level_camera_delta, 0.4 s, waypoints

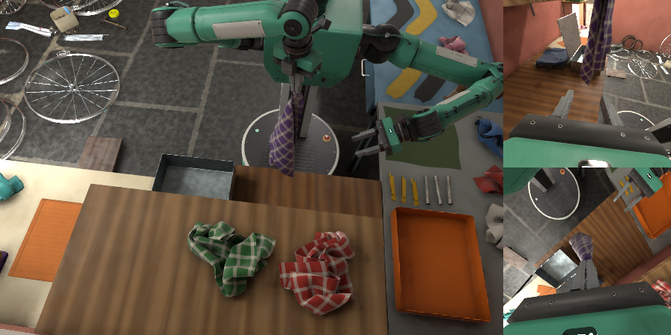R 111 719 620, 8 99 -7, 79 -10 -60, 1. L 334 970 591, -89 46 -9, -4 12 99, 53. Base. Camera 1277, -1 88 47, 100 1 0

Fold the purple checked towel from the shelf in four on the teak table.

R498499496504473502499 L479514509502496507500 B500500500
